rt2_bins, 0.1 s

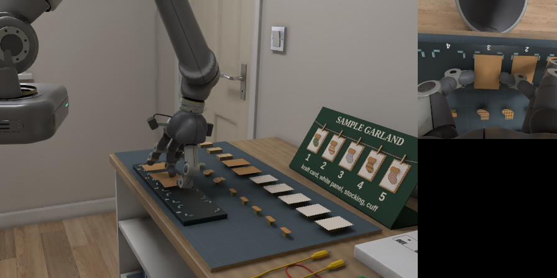R 420 62 36, -20 -1 -98, -27 96 4, 42, tips 0 -34 158, 30 117 163, 0 31 160, -30 117 163. Base. Camera 334 -977 427, 15 95 -26, 99 -15 2

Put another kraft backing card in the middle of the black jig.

0 128 128 126 128 128 129 209 128 128 128 128 128 128 128 128 128 128 128 128 128 128 128
